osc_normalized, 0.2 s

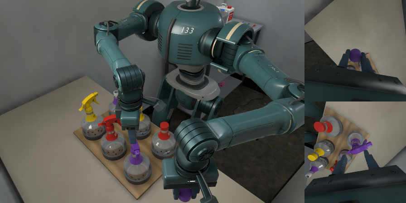R 470 139 248, 0 -1 -100, 73 69 0, 52. L 513 376 251, -1 0 -100, 74 -68 0, 32. Base. Camera 730 486 748, -53 -54 -65, -70 71 -1

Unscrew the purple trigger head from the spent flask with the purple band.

[0.000, 0.001, -0.005, -0.001, 0.000, -0.685, 0.05, 0.000, 0.000, 0.000, 0.000, 0.000, 0.000, 0.99, 0.000, 0.000, 0.000]
